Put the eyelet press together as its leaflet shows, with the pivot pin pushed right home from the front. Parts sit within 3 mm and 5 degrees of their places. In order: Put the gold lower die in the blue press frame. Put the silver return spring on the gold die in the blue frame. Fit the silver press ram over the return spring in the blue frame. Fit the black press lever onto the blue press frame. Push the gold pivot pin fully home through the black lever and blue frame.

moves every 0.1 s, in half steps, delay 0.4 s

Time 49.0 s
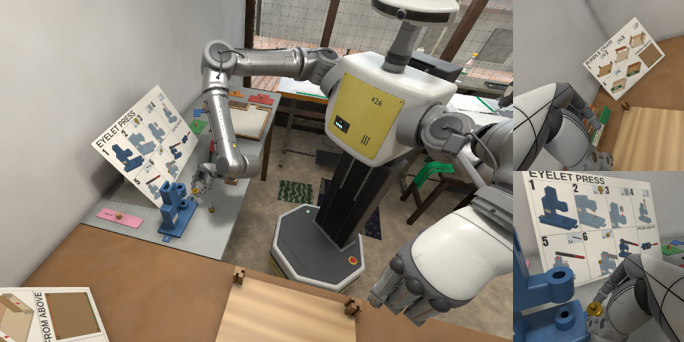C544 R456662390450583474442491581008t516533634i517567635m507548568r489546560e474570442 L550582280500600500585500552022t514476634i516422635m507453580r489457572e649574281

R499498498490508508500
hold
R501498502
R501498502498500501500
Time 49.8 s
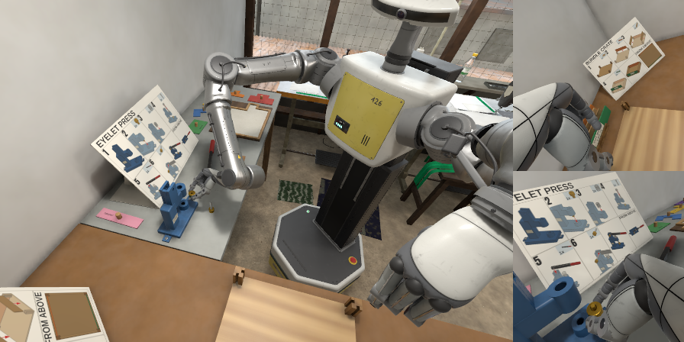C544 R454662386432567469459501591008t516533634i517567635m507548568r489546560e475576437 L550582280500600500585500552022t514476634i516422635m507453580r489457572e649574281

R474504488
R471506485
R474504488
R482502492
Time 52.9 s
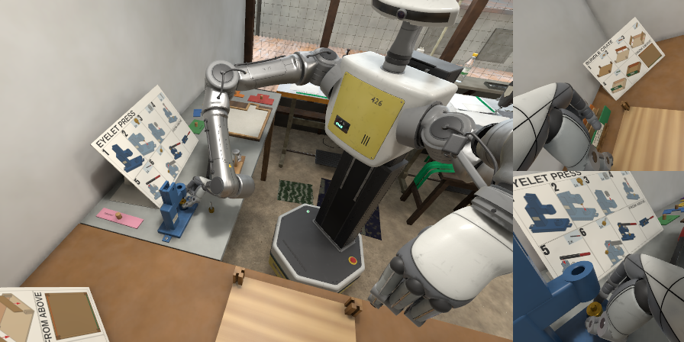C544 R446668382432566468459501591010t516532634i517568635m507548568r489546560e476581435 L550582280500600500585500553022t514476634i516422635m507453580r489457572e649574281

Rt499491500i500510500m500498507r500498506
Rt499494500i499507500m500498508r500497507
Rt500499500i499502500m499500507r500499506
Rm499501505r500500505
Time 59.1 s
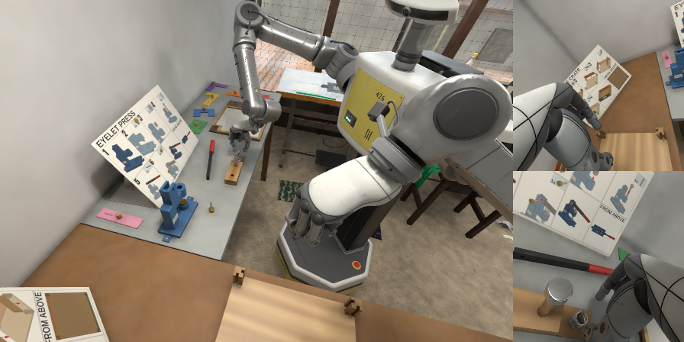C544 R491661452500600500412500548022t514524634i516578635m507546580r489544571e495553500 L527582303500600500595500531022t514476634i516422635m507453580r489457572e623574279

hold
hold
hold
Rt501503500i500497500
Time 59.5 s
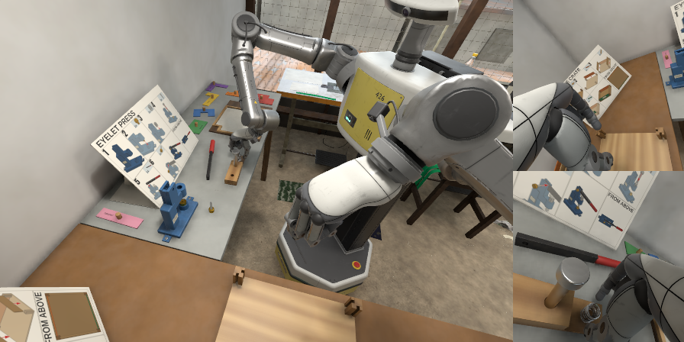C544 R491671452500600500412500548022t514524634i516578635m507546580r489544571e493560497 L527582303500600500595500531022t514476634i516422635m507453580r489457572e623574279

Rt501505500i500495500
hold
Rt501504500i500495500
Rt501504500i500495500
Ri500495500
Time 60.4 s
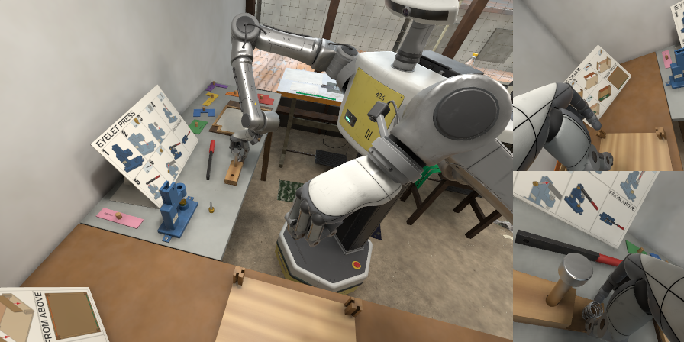C544 R491671452500600500412500548012t515531634i517571636m507547580r489544571e493561497 L527582303500600500595500531022t514476634i516422635m507453580r489457572e623574279

Rt501509497i502490496m500500497r500500497
Rt501512496i502489496m500500496
Rt501511496r500500497
Rt501512497m500500497r500500497
Rt501511497m500500497r500500497
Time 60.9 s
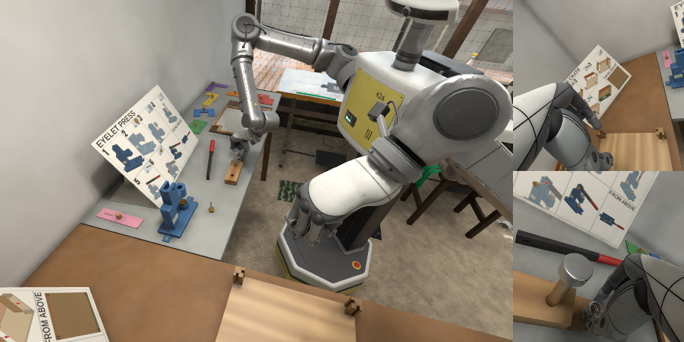C544 R491671452500600500412500548009t515532634i517568636m507547580r489544571e493561497 L527582303500600500595500531022t514476634i516422635m507453580r489457572e623574279

Rt501511497m500500497r500500497
Rt501511497m500500497r500501497
R501490502
R501472502t501511497m500500497r500501497
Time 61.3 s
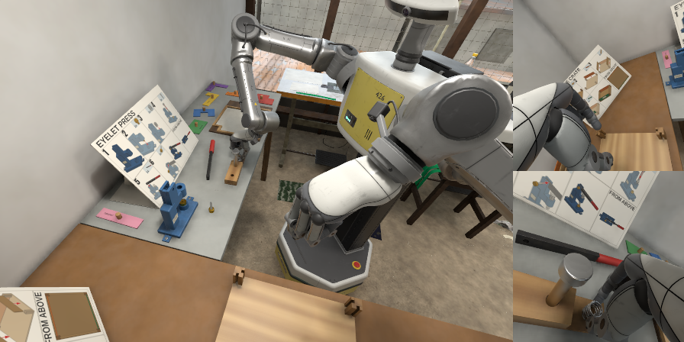C544 R491671452500600500412500548008t516533634i517567635m507547576r489544567e493561497 L527582303500600500595500531022t514476634i516422635m507453580r489457572e623574279

R501450502
R503430503t501511497m500501497r500501498
R503418503
R501412502
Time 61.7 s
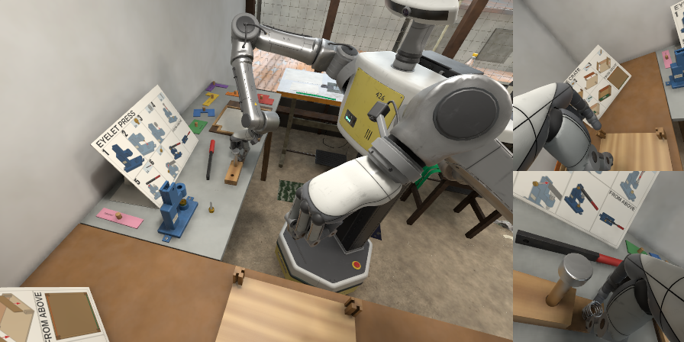C544 R491670452500600500412500548008t516533634i517567635m507547572r489545563e493559497 L527582303500600500595500531022t514476634i516422635m507453580r489457572e623574279

R495412493
R487416481
R473430461
R458452438e503476461
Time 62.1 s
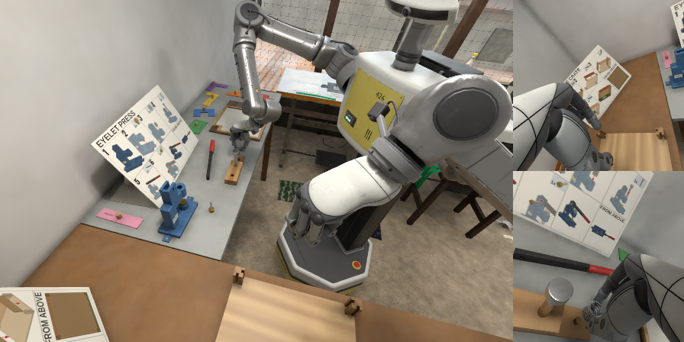C544 R491658452500600500412500548009t516533634i517567635m507548569r489546561e496550501 L527582303500600500595500531022t514476634i516422635m507453580r489457572e623574279

R448472421e495492438
R443488414
R443496412
R444498412
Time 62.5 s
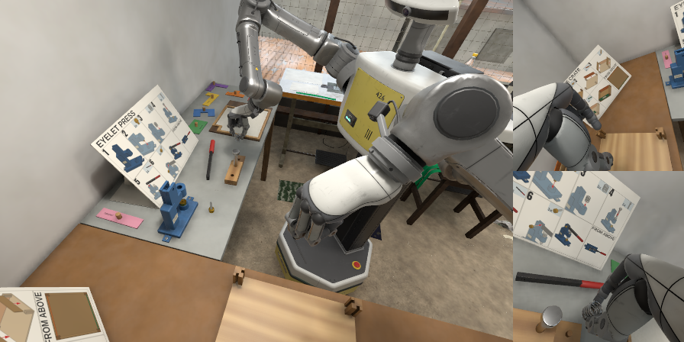C544 R488640448500600500412500548009t516533634i517567635m507548568r489546560e500539504 L527582303500600500595500531022t514476634i516422635m507453580r489457572e623574279

R443498412
R443498412
R443500412
R443500412
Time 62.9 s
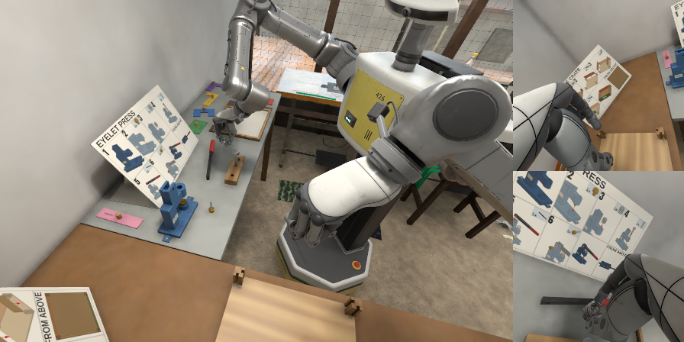C544 R476637430501600501412500548009t516533634i517567635m507548568r489546560e498540490 L526582303500600500595500531022t514476634i516422635m507453580r489457572e623574279

R443500412
R443498412
R444500416
R449506425
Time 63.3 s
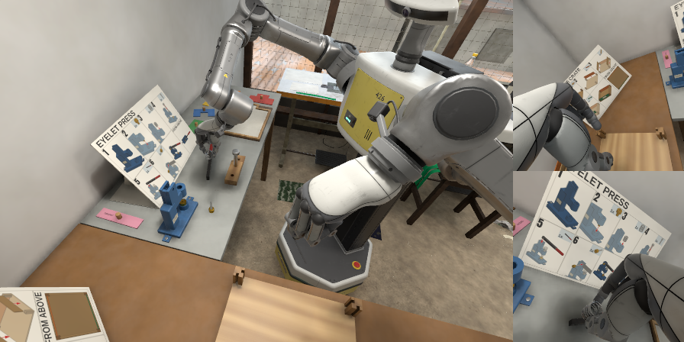C544 R462637408501600501412500548009t516533634i517567635m507548568r489546560e497547470 L527582303500600500595500531022t514476634i516422635m507453580r489457572e623574279

R462512442
R474516463
R485514482
R494508496
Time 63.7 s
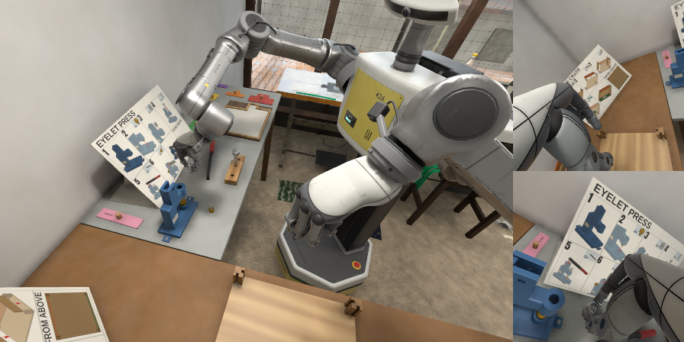C544 R450637390501600501412501548009t516533634i517567635m507548568r489546560e499556453 L527582303500600500595500531022t514476634i516422635m507453580r489457572e623574279

hold
hold
hold
hold
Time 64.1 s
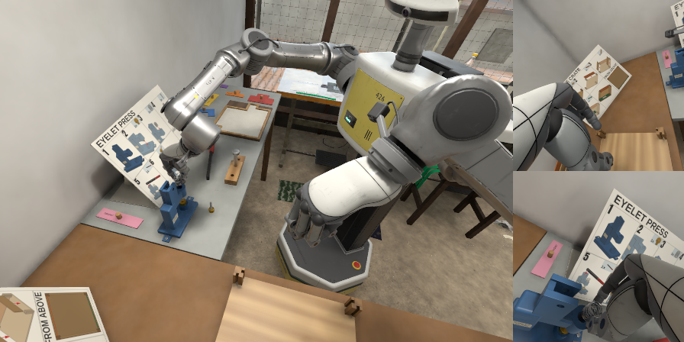C544 R445640382501600500412500548009t516533634i517567635m507548568r489546560e501562446 L527582303500600500595500531022t514476634i516422635m507453580r489457572e623574279

hold
hold
hold
R503506503
R503514503
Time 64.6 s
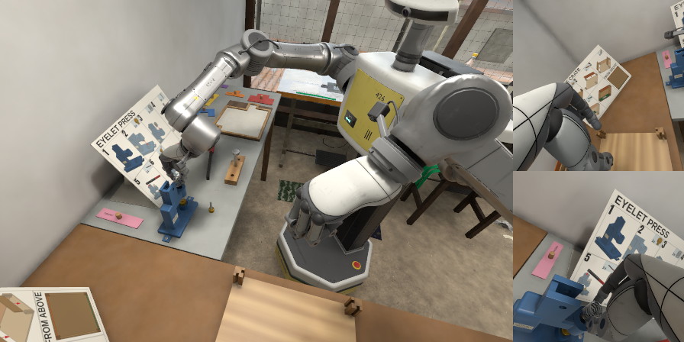C544 R445640382500600500412500548009t516533634i517567635m507548568r489546560e501562446 L527582303500600500595500531022t514476634i516422635m507453580r489457572e623574279

R503516503
R503512503
R503506503
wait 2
Rt501506499i500495499
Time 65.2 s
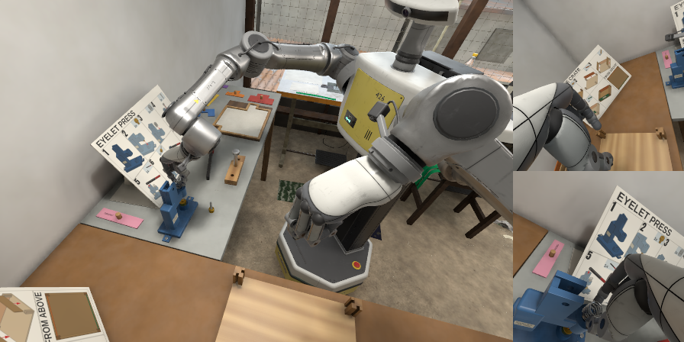C544 R445643382500600500412500548009t516533634i517567635m507548568r489546560e501563446 L527582303500600500595500531022t514476634i516422635m507453580r489457572e623574279

Rt500501500i500499500
Rt500499500i500501500
hold
Rt500499500i500501500
Rt500499500i500501500
Rt499495500i500505500m500500501r500500501
Rt499492500i500509500m500499506r500498505
Rt499493500m500500506r500499506
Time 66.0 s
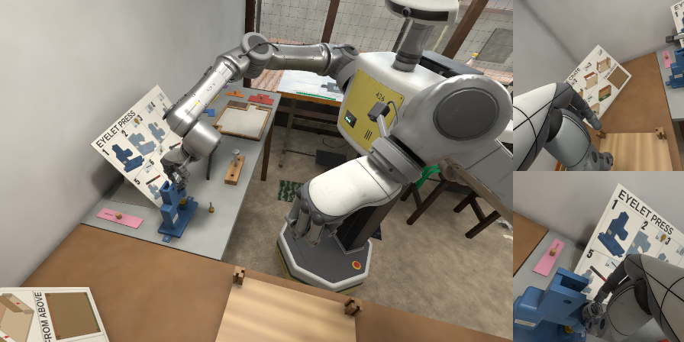C544 R445643382500600500412500548011t515531634i517569635m507548568r489546560e501563446 L527582303500600500595500531022t514476634i516422635m507453580r489457572e623574279

Rt499495500i499505500m500500507r500499506
Rm500500506r500499506
hold
R501490504i500501500m500500503
R501474504r500500501
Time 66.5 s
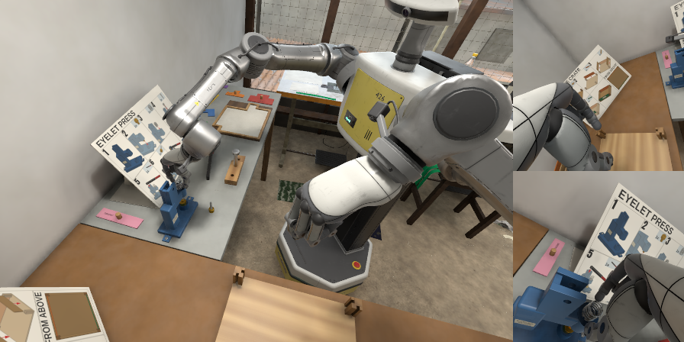C544 R445643382500600500412500548022t514524634i517577635m507547573r489544565e501563446 L527582303500600500595500531022t514476634i516422635m507453580r489457572e623574279

R509458512
R522448526
R536456546
R552478568
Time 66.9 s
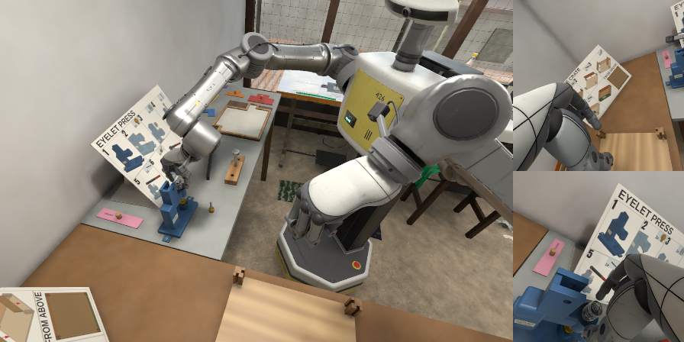C544 R445642382500600500412500548026t514522634i516580635m507547580r489543571e501562446 L527582303500600500595500531022t514476634i516422635m507453580r489457572e623574279

R564494581
R566500587501500497500
R566500587e496464565
R568502586
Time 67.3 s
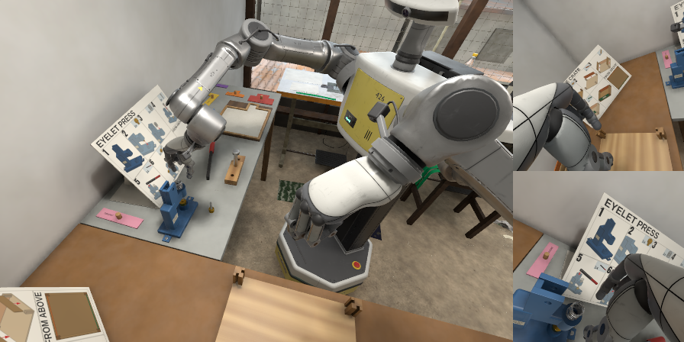C544 R449634387499600500412499548026t514522634i516580635m507547580r489543571e499554453 L527582303500600500595500531022t514476634i516422635m507453580r489457572e623574279

R567500584
R568500586
R568500586
R566502587
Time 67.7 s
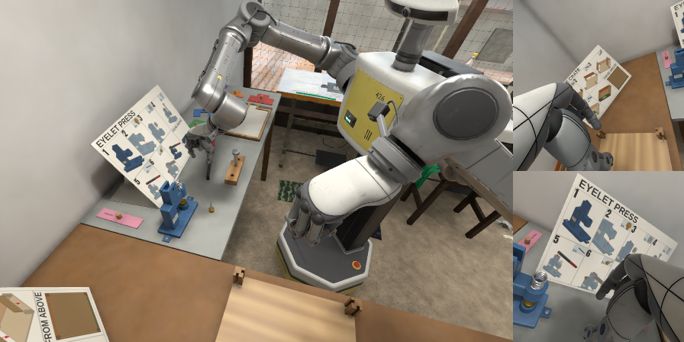C544 R462634404499600499412499548026t514522634i516580635m507547580r489543571e498545469 L527582303500600500595500531022t514476634i516422635m507453580r489457572e623574279

R562506582
R556512573
R543518553
R524526532
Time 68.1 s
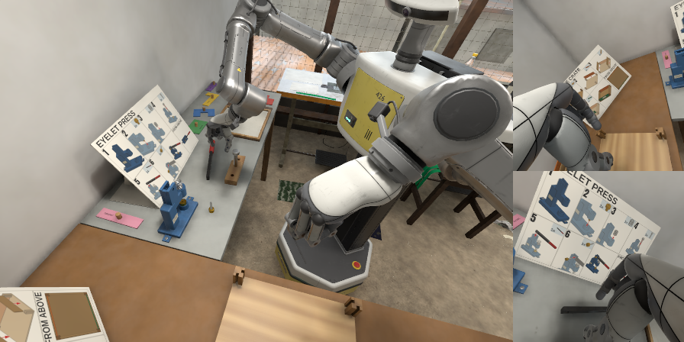C544 R476634421499600499412500547026t514522634i516580635m507547580r489543571e498539484 L527582303500600500595500531022t514476634i516422635m507453580r489457572e623574279

R512524515
hold
hold
hold
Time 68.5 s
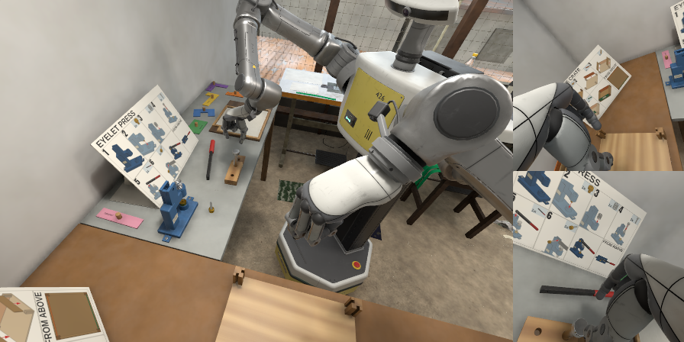C544 R488637436499600499412500548026t514522634i516580635m507547580r489543571e499538494 L527582303500600500595500531022t514476634i516422635m507453580r489457572e623574279

R501514504
R501532504e492518484
R501546502
R502548499
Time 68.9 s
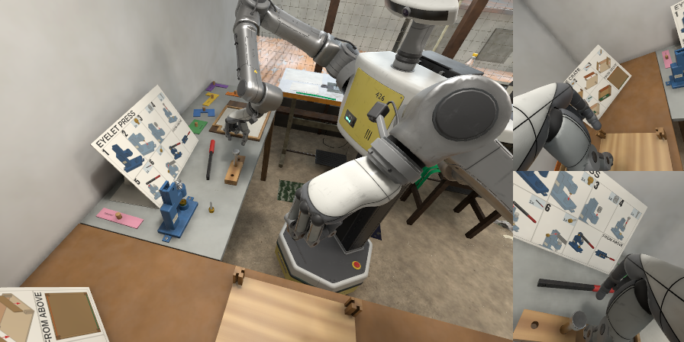C544 R488639437500600500412500548026t514522634i516580635m507547580r489543571e499539494 L527582303500600500595500531022t514476634i516422635m507453580r489457572e623574279

R503542503
R501532504
R501518504
hold
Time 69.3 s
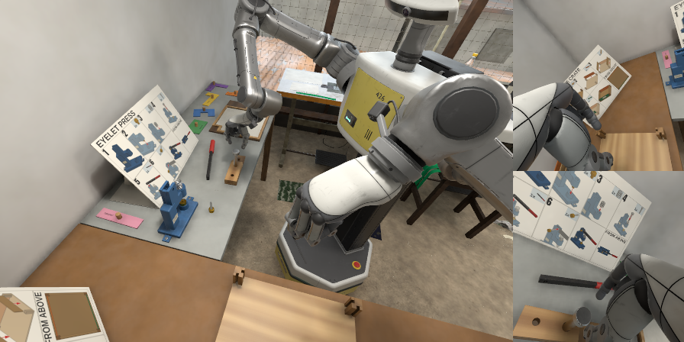C544 R488646437500600500412500548026t514522634i516580635m507547580r489543571e496544490 L527582303500600500595500531022t514476634i516422635m507453580r489457572e623574279

hold
hold
Rt501503500i500497500
Rt501505500i500496500
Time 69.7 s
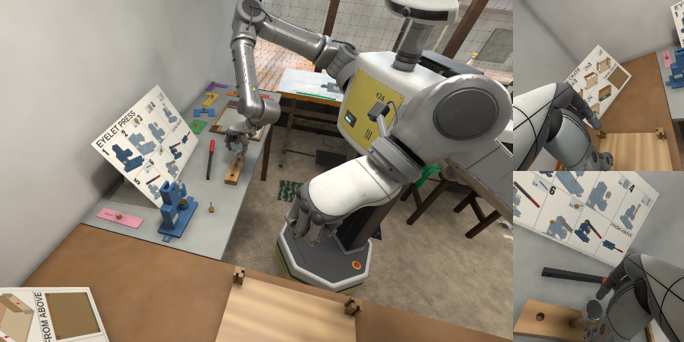C544 R488653437500600500412500548026t514522634i516580635m507547580r489543571e495548489 L527582303500600500595500531022t514476634i516422635m507453580r489457572e623574279

Ri500496500
Rt501504500i500496500
Rt501503500i500496500
Rt501503500i500496500
Rt501503500i500496500
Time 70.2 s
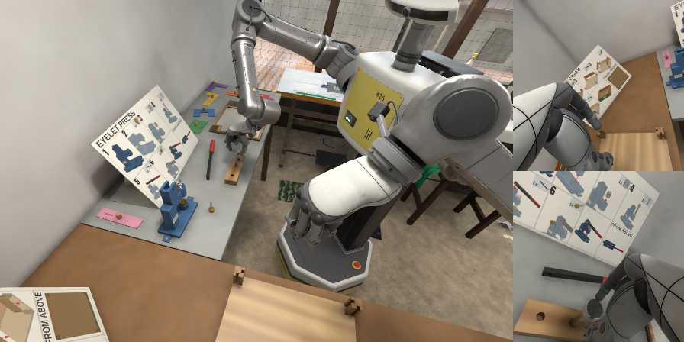C544 R488653437500600500412500548020t514526634i517577635m507547580r489543571e495548489 L527582303500600500595500531022t514476634i516422635m507453580r489457572e623574279

Rt501503500i500496500
Rt501504500i500495500
Rt500504499i500496499
Rt501511497i502489497m500500497r500501497
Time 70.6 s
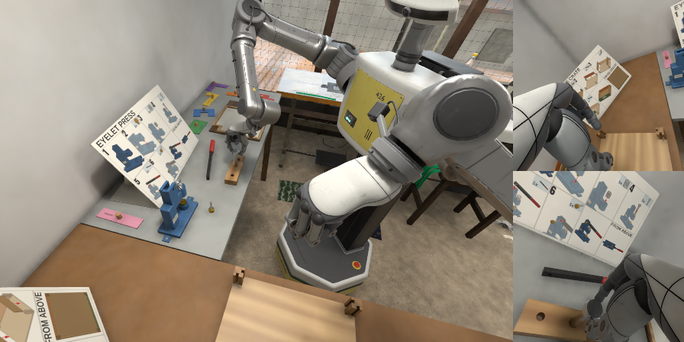C544 R488653437500600500412500548015t515529634i517573635m507547580r489543571e495548489 L527582303500600500595500531022t514476634i516422635m507453580r489457572e623574279

Rt501518495i502483494r500500497
Rt501518494i502482494m500500496r500500497
Rt502519494i503481494m500500497r500500497
Rt501520494m500500497r500500497
Rt501520494i503481494m500500497r500500497
Rt502520494i503480493m500500497r500501497
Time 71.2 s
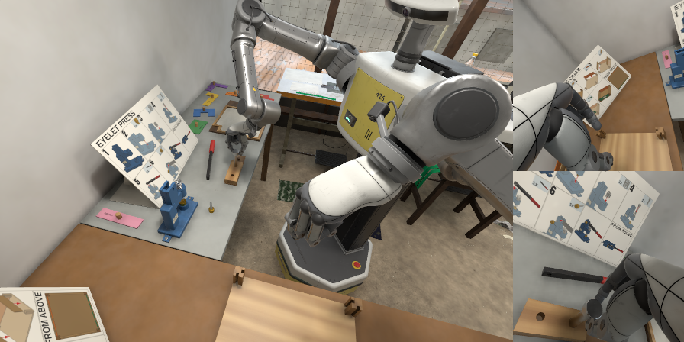C544 R488653437500600500412500548012t515531634i517570635m507547578r489544569e495548489 L527582303500600500595500531022t514476634i516422635m507453580r489457572e623574279

R503490501t502521494m500500497r500501497
R503474501t502521494m500500497r500501497
R501452502t501520494m500500497
R501430504t501520494m500501497r500501498
